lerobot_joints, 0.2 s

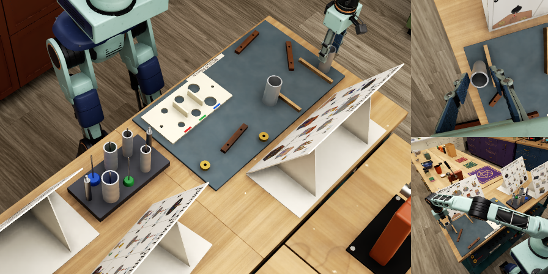R joints -55 64 -32 48 30 75 23, 522 459 90, 0 0 -100, 14 -99 0, 51. Torso joints 405. Base. Camera 1296 -801 1539, -41 42 -81, 62 78 9
{"j1.pos": -55.2, "j2.pos": 63.8, "j3.pos": -32.0, "j4.pos": 47.5, "j5.pos": 29.6, "j6.pos": 74.9, "j7.pos": 23.4, "grip.pos": 37, "t1.pos": 405.5, "forward.pos": 0.0, "left.pos": 0.0, "turn_left.pos": 0.0}

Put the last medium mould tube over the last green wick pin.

{"j1.pos": -55.2, "j2.pos": 63.8, "j3.pos": -32.0, "j4.pos": 47.5, "j5.pos": 29.5, "j6.pos": 74.9, "j7.pos": 23.4, "grip.pos": 22, "t1.pos": 405.5, "forward.pos": -0.1, "left.pos": -0.1, "turn_left.pos": 0.0}
